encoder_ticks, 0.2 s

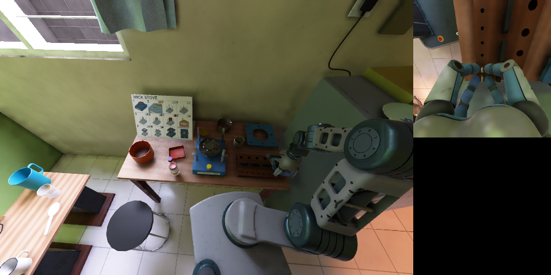R joints 113 -87 15 132 0 33 33, 252 -280 81, 0 0 -100, 50 -86 0, 21, tips 0 -20 158, 20 0 157, 0 20 158, -20 0 157. Torso joints 483. Base. Head -11 52. Camera 13 149 771, 60 -12 -79, -19 -98 0
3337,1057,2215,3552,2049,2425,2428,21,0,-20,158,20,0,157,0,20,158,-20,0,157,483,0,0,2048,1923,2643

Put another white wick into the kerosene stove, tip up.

3334,1058,2235,3559,2050,2397,2431,12,0,-16,158,16,0,157,0,16,158,-16,0,157,483,0,0,2048,1924,2642
